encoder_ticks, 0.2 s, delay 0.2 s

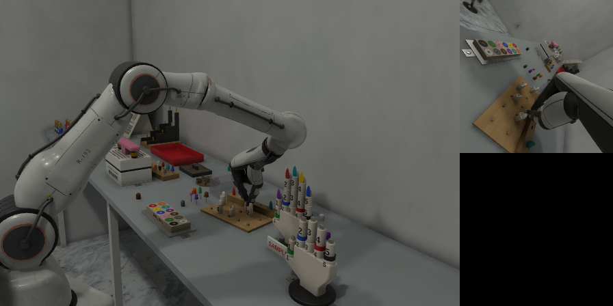R joints 29 36 77 19 91 -157, 681 -158 62, 27 6 -96, 14 98 10, 0, tips 22 57 176, 23 76 178, 9 64 89, -14 60 80, -31 59 72. Torso joints 353. Base. Camera -328 -705 508, 82 50 -26, 53 -85 2
2378,2453,2926,2266,3088,257,0,22,57,176,23,76,178,9,64,89,-14,60,80,-31,59,72,353,0,0,2048

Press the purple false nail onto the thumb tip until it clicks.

2378,2459,2931,2272,3077,253,0,23,64,174,24,69,175,9,64,89,-15,60,80,-31,59,72,353,0,0,2048
